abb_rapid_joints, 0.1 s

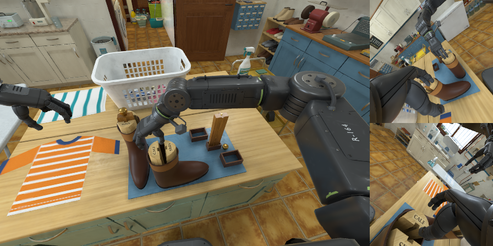R joints 90 23 -94 105 99 -50 -18, 417 76 308, 1 0 -100, -10 100 0, 48, tips 13 8 105, 20 68 106, 6 68 105, -9 34 54, -18 34 48. L joints 117 82 -103 107 123 -74 -43, 434 320 419, -1 0 -100, -37 93 0, 52, tips 13 -7 105, 20 -72 105, 6 -72 105, -8 -34 55, -18 -33 50. Torso joints 898. Base. Head -6 48. Camera 133 -5 716, 66 -7 -74, -10 -100 0
T_ROB_R: MoveAbsJ [90.4,23.2,-94.3,105.1,99.3,-50.1,-17.8], vmax, fine, tool0;
T_ROB_R: g_MoveTo 47.6;
T_ROB_R: Set_thumb [12.5,7.6,104.5];
T_ROB_R: Set_index [20.3,68.0,105.6];
T_ROB_R: Set_middle [5.6,67.8,105.0];
T_ROB_R: Set_ring [-8.6,34.0,54.3];
T_ROB_R: Set_little [-18.5,33.9,47.9];
T_ROB_L: MoveAbsJ [117.2,81.5,-103.4,107.1,122.5,-74.3,-42.9], vmax, fine, tool0;
T_ROB_L: g_MoveTo 52.0;
T_ROB_L: Set_thumb [12.7,-7.1,104.6];
T_ROB_L: Set_index [19.7,-71.9,105.4];
T_ROB_L: Set_middle [5.6,-71.5,105.2];
T_ROB_L: Set_ring [-8.1,-33.7,55.5];
T_ROB_L: Set_little [-18.3,-32.7,49.9];
Set_torso [897.6];
Set_base [0.0,0.0,0.0];
Set_head [-5.7,48.0];

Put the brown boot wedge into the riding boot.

T_ROB_R: MoveAbsJ [94.9,31.4,-96.7,109.7,95.7,-47.9,-5.5], vmax, fine, tool0;
T_ROB_R: g_MoveTo 47.3;
T_ROB_R: Set_thumb [12.3,8.9,104.5];
T_ROB_R: Set_index [19.5,69.5,105.6];
T_ROB_R: Set_middle [5.6,69.3,105.0];
T_ROB_R: Set_ring [-8.6,33.8,55.8];
T_ROB_R: Set_little [-18.0,33.3,48.3];
T_ROB_L: MoveAbsJ [115.5,81.5,-101.3,107.1,122.3,-74.7,-42.5], vmax, fine, tool0;
T_ROB_L: g_MoveTo 52.4;
T_ROB_L: Set_thumb [12.8,-7.1,104.6];
T_ROB_L: Set_index [19.6,-72.0,105.4];
T_ROB_L: Set_middle [5.5,-72.0,105.1];
T_ROB_L: Set_ring [-8.1,-33.8,55.0];
T_ROB_L: Set_little [-18.2,-32.6,49.9];
Set_torso [896.1];
Set_base [0.0,0.1,0.0];
Set_head [-5.6,47.9];
